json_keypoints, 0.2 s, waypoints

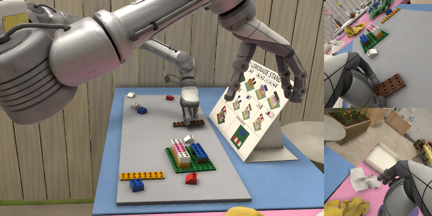R 690 -399 351, 0 0 -100, 100 0 0, 104, tips 9 -10 133, 25 112 135, 7 113 135, -11 113 131. L 661 247 23, 0 -6 -100, -3 100 -6, 13, tips 16 -30 122, 18 -71 124, 7 -47 73, -11 -44 66. Base. Camera 447 -998 538, 9 94 -34, 100 -8 2
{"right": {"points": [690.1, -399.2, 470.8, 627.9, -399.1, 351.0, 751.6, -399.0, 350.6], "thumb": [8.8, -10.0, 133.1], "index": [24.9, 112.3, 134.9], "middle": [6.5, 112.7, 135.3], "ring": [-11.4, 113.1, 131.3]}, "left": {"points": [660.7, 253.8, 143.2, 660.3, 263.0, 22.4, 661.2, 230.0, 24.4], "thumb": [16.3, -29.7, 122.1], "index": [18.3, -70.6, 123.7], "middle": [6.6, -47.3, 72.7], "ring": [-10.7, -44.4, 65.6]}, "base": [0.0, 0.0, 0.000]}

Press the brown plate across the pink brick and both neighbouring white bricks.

{"right": {"points": [690.0, -399.3, 470.9, 627.8, -399.2, 351.1, 751.5, -399.1, 350.8]}, "left": {"points": [658.3, 240.8, 156.2, 656.5, 242.7, 35.9, 658.6, 222.9, 37.2], "thumb": [16.2, -34.3, 120.9], "index": [18.9, -66.2, 122.2], "middle": [6.6, -47.3, 73.2], "ring": [-10.7, -45.4, 64.6]}}
